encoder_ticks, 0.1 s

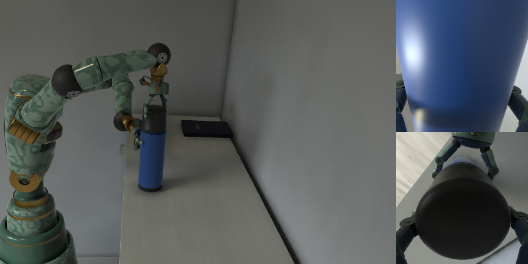R joints -26 147 42 63 -46 104 149, 433 -257 1155, -1 0 -100, 69 73 0, 66, tips 0 -38 97, 0 39 97. L joints 119 -4 -112 92 -11 -38 40, 434 -257 1069, 55 -84 0, 84 55 0, 65, tips 0 36 97, 0 -41 97. Torso joints 301. Camera 368 -1389 1567, 16 91 -38, 99 -13 9
1752,3719,2527,2770,1524,3229,3741,66,0,-38,97,0,39,97,3404,1998,771,3100,1927,1618,2507,65,0,36,97,0,-41,97,301

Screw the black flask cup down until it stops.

1753,3720,2525,2770,1525,3226,3755,51,0,-4,91,0,-11,81,3412,1991,766,3101,1947,1600,2501,50,0,2,89,0,11,81,301
